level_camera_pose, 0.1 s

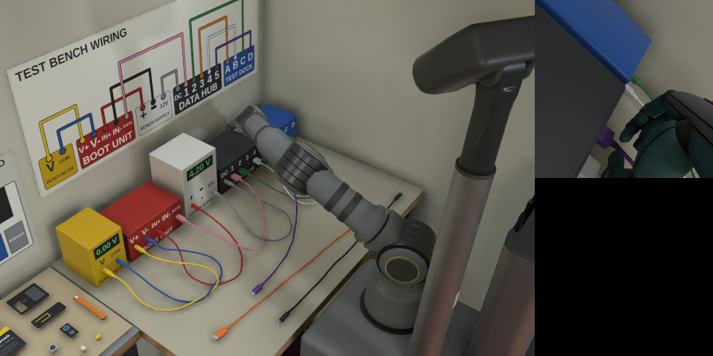R 27 958 1339, -3 100 6, 65 -3 76, 6, tips 15 26 91, 15 51 92, 5 37 62. Base. Camera 995, 1 61 80, 100 -2 0
R507740585497600506565497576006t500500500i500500500m500500500 B500500500

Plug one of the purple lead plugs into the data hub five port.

R508734582497600506563497577004t500502500
